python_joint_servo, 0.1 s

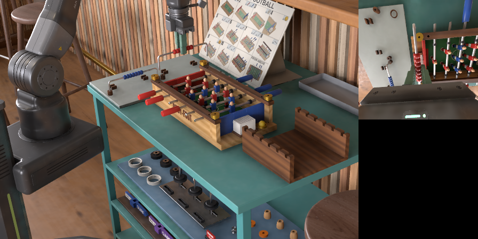R joints 2 42 78 0 60 17, 596 -85 169, 0 0 -100, -33 -94 0, 15. Torso joints 423. Base. Camera -849 -1341 897, 66 59 -46, 64 -77 -7
arm.servo_j([0.037, 0.729, 1.365, 0.000, 1.043, 0.297])
arm.gripper.move(0.015)
torso.move(0.423)
base.move(0.000, 0.000, 0.000)

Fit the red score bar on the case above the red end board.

arm.servo_j([0.086, 0.687, 1.448, -0.004, 1.006, 0.251])
arm.gripper.move(0.000)
